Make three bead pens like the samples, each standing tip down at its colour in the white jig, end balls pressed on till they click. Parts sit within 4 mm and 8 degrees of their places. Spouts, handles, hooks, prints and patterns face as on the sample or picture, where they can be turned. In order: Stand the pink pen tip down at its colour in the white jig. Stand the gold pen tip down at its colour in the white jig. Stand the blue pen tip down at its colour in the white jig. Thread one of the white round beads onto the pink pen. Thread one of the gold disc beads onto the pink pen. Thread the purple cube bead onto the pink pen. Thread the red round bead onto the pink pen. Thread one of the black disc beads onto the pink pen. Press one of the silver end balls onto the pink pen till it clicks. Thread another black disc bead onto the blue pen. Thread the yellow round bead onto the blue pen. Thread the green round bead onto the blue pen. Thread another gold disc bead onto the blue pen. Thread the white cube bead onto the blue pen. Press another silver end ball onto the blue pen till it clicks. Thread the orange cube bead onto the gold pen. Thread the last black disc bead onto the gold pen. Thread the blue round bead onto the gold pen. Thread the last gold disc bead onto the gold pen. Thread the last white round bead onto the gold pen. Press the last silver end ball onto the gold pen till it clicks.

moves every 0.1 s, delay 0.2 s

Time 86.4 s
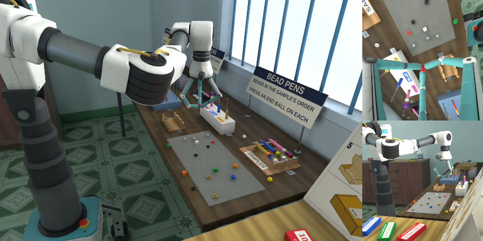C527 R518604474500600500417500555009t500490667i510506667m489506666e481542391

R523475554500506499500
R519481547
R515488538500503499500
R510494526
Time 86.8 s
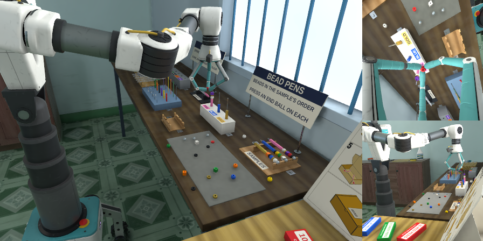C527 R528594494500600500421500561009t500490667i510506667m489506666e482534415

R507497517
R504499511
R502499507
R501499505
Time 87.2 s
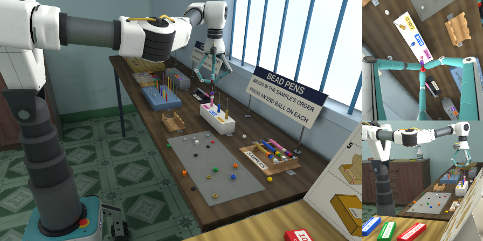C527 R533592505500600500423500563009t500490667i510506667m489506666e480529429

R500499502
hold
hold
hold
